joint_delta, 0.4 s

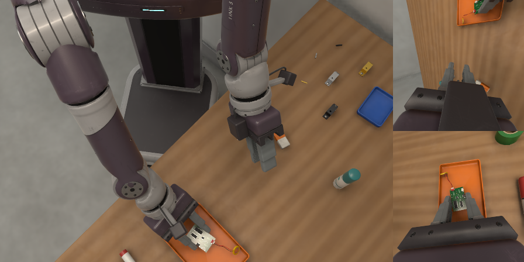R joints -33 69 28 49 97 17 64, 536 206 874, 32 56 -76, 85 -53 -4, 34. L joints 14 -11 73 105 -154 24 87, 391 315 1008, 51 31 -80, -61 -52 -59, 24. Torso joints 820. Camera 595 224 1695, -33 -6 -94, -14 99 -1

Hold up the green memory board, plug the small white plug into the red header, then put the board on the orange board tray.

R500499498502498500502512
